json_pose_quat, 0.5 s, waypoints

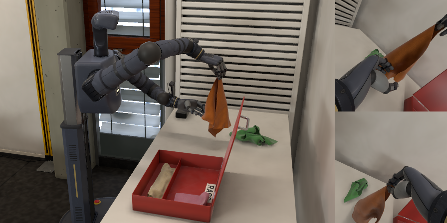R 634 -47 1196, 34 10 -94, 92 -24 31, 0, tips 14 44 122, 21 54 125, 5 53 125, -13 48 122, -28 51 110. L 547 -31 994, 54 -81 -24, -83 -55 1, 40, tips 15 -19 125, 21 -74 125, 4 -75 125, -12 -75 122, -28 -77 109. Base. Camera 482 -1881 1747, -5 92 -38, 100 6 0
{"right": {"position": [0.634, -0.047, 1.196], "rotation": [0.066, 0.769, 0.613, 0.167], "gripper": 0.000, "thumb": [0.014, 0.044, 0.122], "index": [0.021, 0.054, 0.125], "middle": [0.005, 0.053, 0.125], "ring": [-0.013, 0.048, 0.122], "little": [-0.028, 0.051, 0.110]}, "left": {"position": [0.547, -0.031, 0.994], "rotation": [0.294, 0.694, -0.371, 0.543], "gripper": 0.040, "thumb": [0.015, -0.019, 0.125], "index": [0.021, -0.074, 0.125], "middle": [0.004, -0.075, 0.125], "ring": [-0.012, -0.075, 0.122], "little": [-0.028, -0.077, 0.109]}, "base": [0.000, 0.000, 0.000]}

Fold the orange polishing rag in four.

{"right": {"rotation": [0.067, 0.774, 0.608, 0.166], "thumb": [0.017, 0.058, 0.117], "index": [0.020, 0.042, 0.121], "middle": [0.004, 0.050, 0.123], "ring": [-0.013, 0.050, 0.122], "little": [-0.027, 0.051, 0.110]}, "left": {"position": [0.554, -0.043, 0.988], "rotation": [0.293, 0.694, -0.371, 0.543], "thumb": [0.015, -0.019, 0.124], "middle": [0.004, -0.074, 0.125]}, "base": [0.000, 0.000, 0.001]}
